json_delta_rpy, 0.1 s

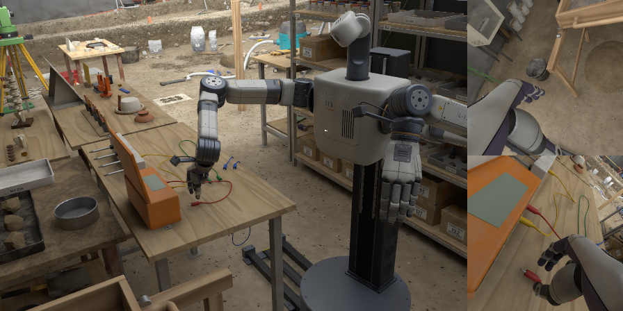R 561 -266 854, 7 -1 -100, -29 -96 -1, 26, tips 14 26 125, 24 67 125, 6 67 125, -10 41 66, -21 39 60. L 482 414 1073, -8 -14 -99, -83 -53 15, 96, tips 15 12 123, 21 -106 124, 4 -106 125, -13 -107 122, -28 -104 102. Base. Camera 1257 889 1600, -55 -73 -42, -78 63 -7

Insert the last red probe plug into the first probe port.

{"right": {"position": {"x": -0.2, "y": 1.3, "z": -0.7}}}
